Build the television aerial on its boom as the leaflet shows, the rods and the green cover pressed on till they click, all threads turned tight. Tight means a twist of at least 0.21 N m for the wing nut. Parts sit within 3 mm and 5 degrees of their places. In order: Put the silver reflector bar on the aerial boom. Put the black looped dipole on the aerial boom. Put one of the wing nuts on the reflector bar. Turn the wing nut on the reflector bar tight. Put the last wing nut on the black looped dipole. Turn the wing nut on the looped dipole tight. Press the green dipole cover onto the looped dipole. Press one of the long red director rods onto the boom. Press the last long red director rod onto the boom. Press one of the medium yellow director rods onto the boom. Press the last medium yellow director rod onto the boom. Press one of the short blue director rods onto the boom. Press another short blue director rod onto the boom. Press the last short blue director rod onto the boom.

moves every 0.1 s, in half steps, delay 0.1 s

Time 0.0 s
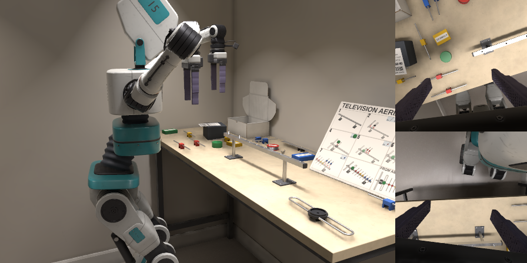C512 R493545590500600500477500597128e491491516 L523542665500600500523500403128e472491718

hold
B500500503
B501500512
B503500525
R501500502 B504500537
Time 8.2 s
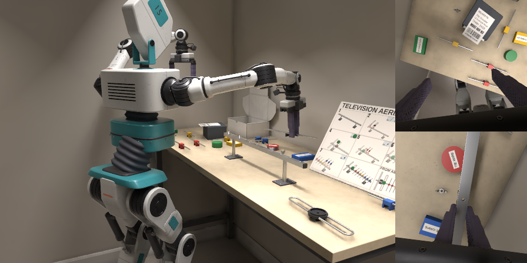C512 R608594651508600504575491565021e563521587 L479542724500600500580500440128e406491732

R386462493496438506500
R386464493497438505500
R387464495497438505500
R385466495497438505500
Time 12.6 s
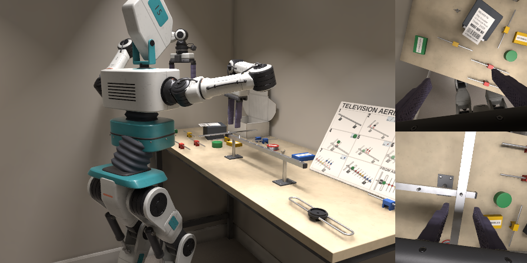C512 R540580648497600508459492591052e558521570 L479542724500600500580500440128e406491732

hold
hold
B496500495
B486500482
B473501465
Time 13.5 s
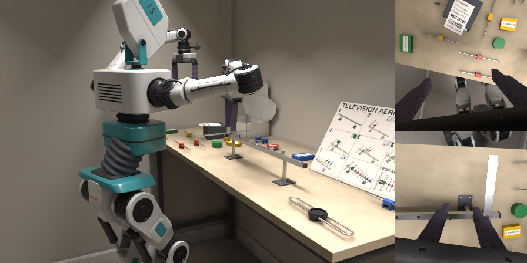C512 R532580620498600508473491596052e538521540 L483542704500600500571500429128e412491723

B463502454
B476501469
B492501486
R504502505 L502504506 B509500492
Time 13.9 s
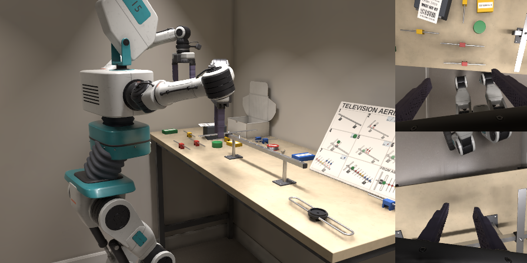C512 R519579593500600509486491599052e514521513 L482542683500600500560500420128e415491712

B525500486
B540499475
L504502499 B549499468
B551498466
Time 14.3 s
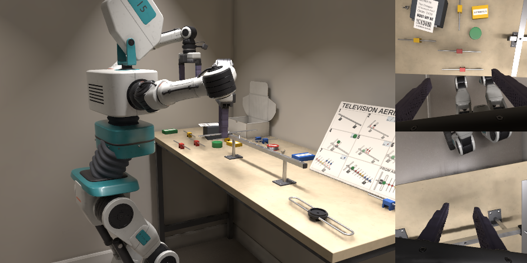C512 R527579594500600509491491599052e518521514 L493542686500600500556500417128e427491717

B546498469
L499498498 B536499476
B521500486
L496498499
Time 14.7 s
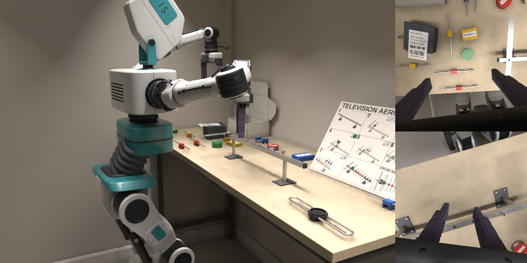C512 R543580594500600509500491600052e526521516 L518543689500600500548500412128e455491726

R496498499
hold
hold
hold
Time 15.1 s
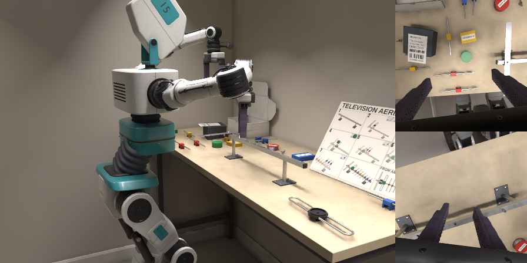C512 R543579594501600509501491600052e527521516 L519542688500600500547500412128e457491727

hold
hold
B497500504
B487500516
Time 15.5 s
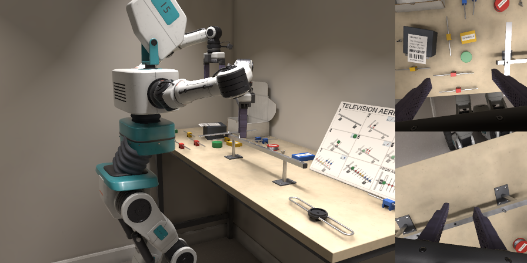C512 R544580594500600509501491600052e527521516 L519542689500600500548500412128e457491727

B472499534
R496498501 L494498500 B459498550
B452498559
B451498560
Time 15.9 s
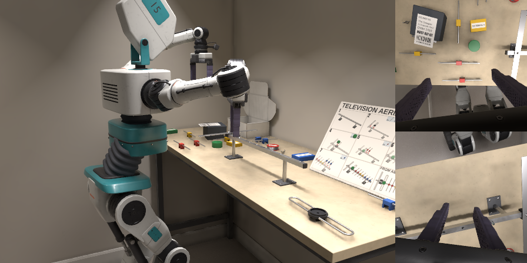C512 R534580600499600509489491599052e527521519 L499542691500600500557500418128e438491723

L500500500 B456498554
B466498542
B480499525
B493499506
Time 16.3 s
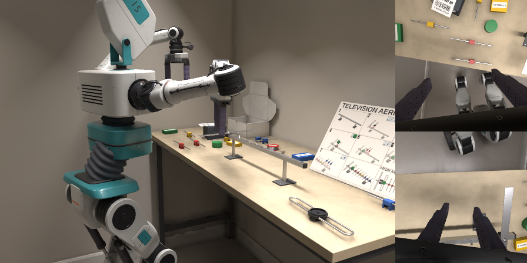C512 R521579606499600508475492596052e526521525 L472542690501600500569500427128e404491712

R504502499 L507502502 B494500488
B486501474
L498498494 B475501462
B465501451
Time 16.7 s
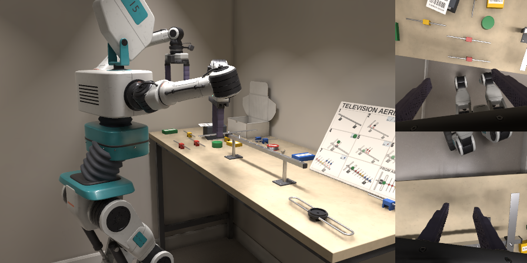C512 R518580597498600508479492597052e520521519 L474543684500600500565500424128e404492709

B458502441
R499500498 L501498497 B454503434
R497498499 L499498498 B451503429
B449503426
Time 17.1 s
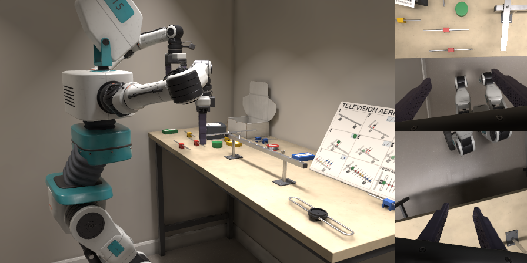C512 R501580566500600509498491600052e491521491 L474542659500600500550500414128e409491697

R499500498 B449504425
B451504428
B455503433
R501500502 B460502441
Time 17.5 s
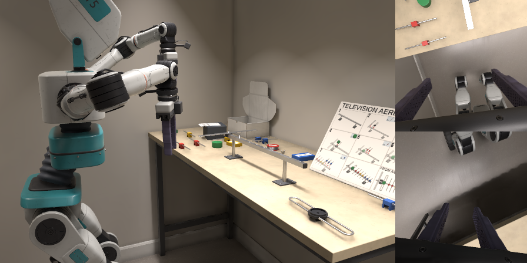C512 R473580533502600509520491598052e447522461 L467542630500600500530500405128e413491681

B467502450
B474501461
R501500504 L501502504 B482500474
R503500503 B492500488
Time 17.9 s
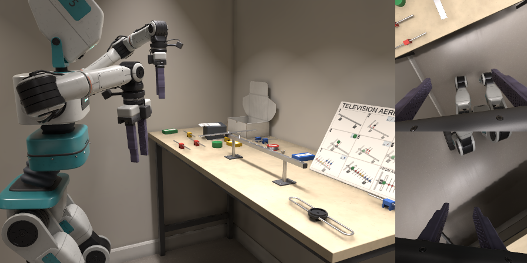C512 R452580516504600508533491594052e413522448 L460542613500600500516500401128e414491670

B502500497
L503502503 B512500499
R503502501 B522500497
B532500495
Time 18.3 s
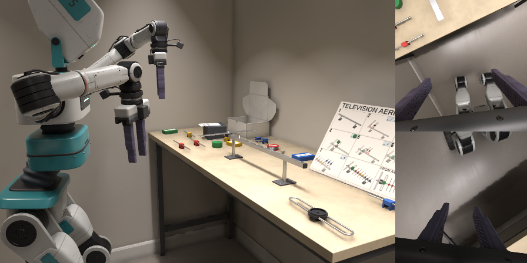C512 R454579515504600508535491593052e410521447 L463542612500600500515500401128e416491669

B541500494
B549500494
B556499493
B561499492
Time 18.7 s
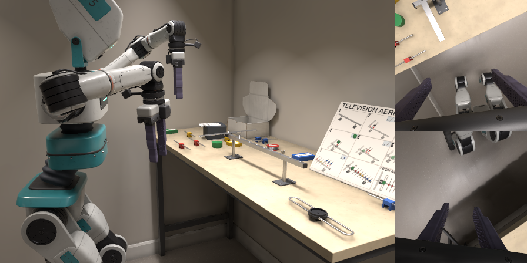C512 R472580516504600508536491593052e426521448 L483542613500600500513500401128e435491670

B564499491
B566500491
B567500491
B566500491
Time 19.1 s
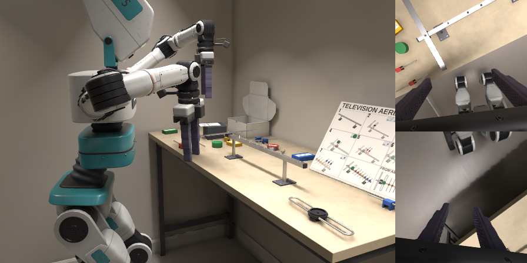C512 R498580517504600508539491592052e450521450 L512542613500600500510500401128e465491672

B564499492
B559499493
B553500493
B546500494
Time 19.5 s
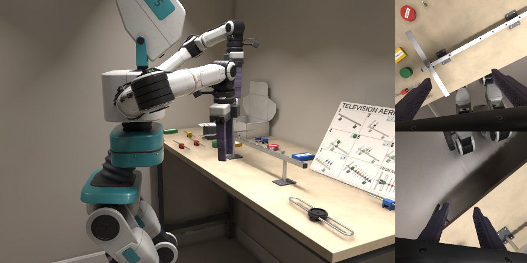C512 R524580517504600508541491591052e475521452 L540542613500600500508500400128e495491673

B538500495
B529500496
B518500497
B508500499
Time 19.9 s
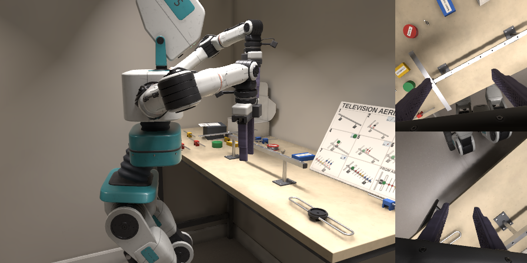C512 R539580517504600508542492590052e490521453 L556542613500600500507500400128e514491673

hold
L498498501
hold
hold
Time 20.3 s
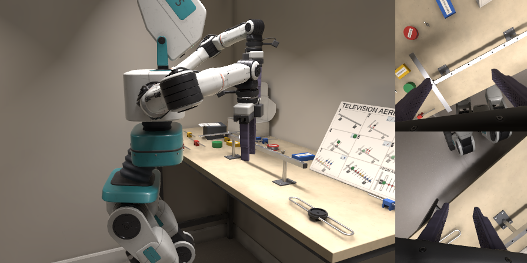C512 R539580517504600508542491590052e491521453 L556542613500600500506500400128e516491674

R514506485500508500500 L495498525501500497500
R531512467499516503500 L489498552501500496500
R550520446499524504500 L483496585501500491500
R566526432497532503500 L481494611503500489500e441512591
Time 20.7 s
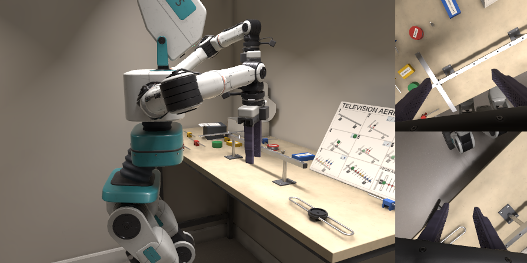C512 R544581512503600507549492587052e491522452 L555542620503600500506500400128e513492679

R572530424497536503500 L479492623504500486500e431518592
R573530422497538503500 L477492625505500488500e429528586
R575530421496538501500 L477492625505500488500e427536580
R575530421494538502500 L477492619505500488500e428540570
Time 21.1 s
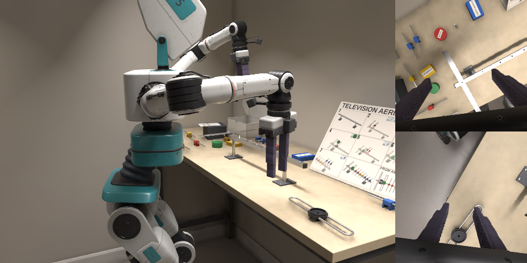C512 R559588496501600505571495570052e494523453 L551540647513599502507502400128e499497699

R575530421494538502500 L480494595504500492500
R575530421496536501500 L488496567503500495500
R576532423496536499500 L496498533
R571536427496536499500e554496531
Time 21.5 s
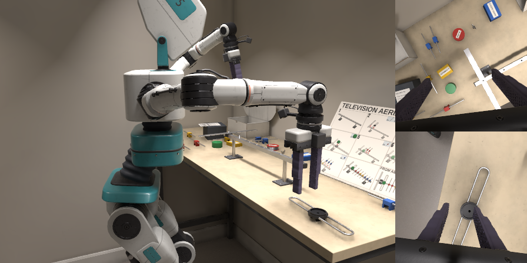C512 R575595478500600503588499548052e502522457 L547539665519598503506502400128e486505710

R556536444496526499500 L500500500
R536532463496516499500 L500500500
R518518484497508499500
R507506496
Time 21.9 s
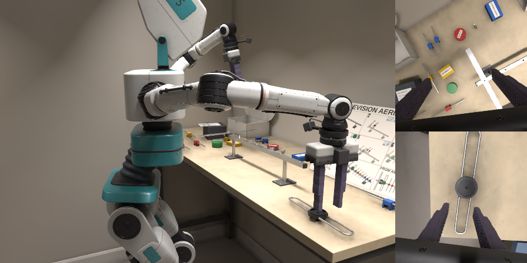C512 R585602468499600500595501532052e512523463 L547539666519598504507503400128e486505711

hold
hold
R503510503499498498500
R506522504499494498500
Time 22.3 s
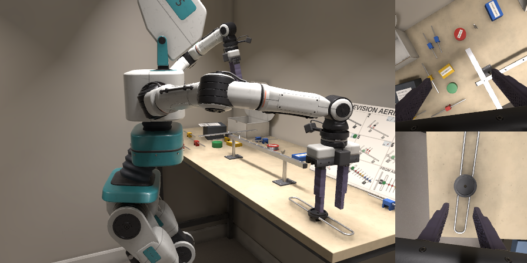C512 R586602468500600500595500532052e512523463 L547539666519598504507503400128e486505711

R505538503500492500500
R504546501
R503540501
R501528502
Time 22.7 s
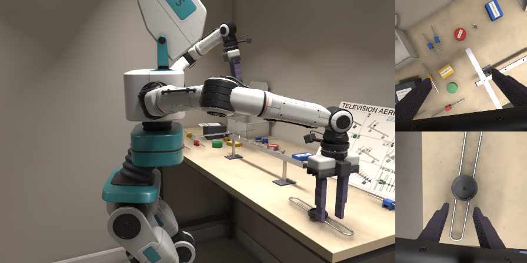C512 R587610468500600500593500536052e514526464 L547539666519598504507503400128e486505711

R500514500
hold
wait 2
R500500500500500500460
R500502500500500500460
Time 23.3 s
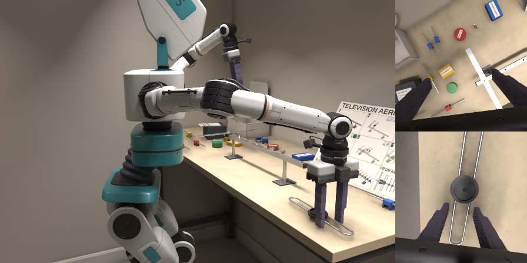C512 R587613468500600500593500536052e514527464 L547539666519598504507503400128e486505711

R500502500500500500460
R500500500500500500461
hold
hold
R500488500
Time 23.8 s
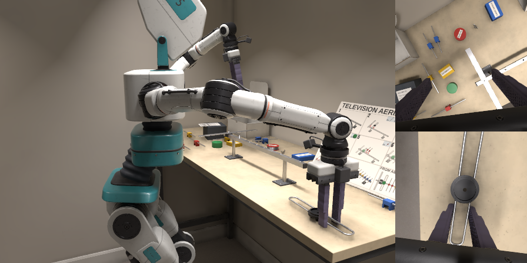C512 R587613468500600500593500536032e514527464 L547539666519598504507503400128e486505711

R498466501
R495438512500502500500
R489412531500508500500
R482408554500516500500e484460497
